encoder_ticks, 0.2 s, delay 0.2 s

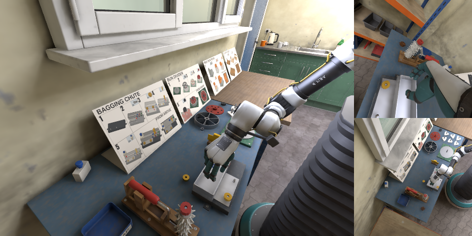R joints -1 29 110 19 -71 18, 441 -368 130, -1 -1 -100, 99 -13 0, 36, tips 15 21 124, 24 72 125, 6 73 126, -10 40 66, -21 40 59. Torso joints 451. Base. Camera 798 -217 586, -59 -59 -55, -73 69 4
2033,2380,3303,2264,1236,2250,36,15,21,124,24,72,125,6,73,126,-10,40,66,-21,40,59,451,0,0,2048

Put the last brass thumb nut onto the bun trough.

2079,2556,3135,2586,1363,1992,36,15,21,124,24,72,125,6,73,126,-10,40,66,-21,39,60,451,0,0,2048
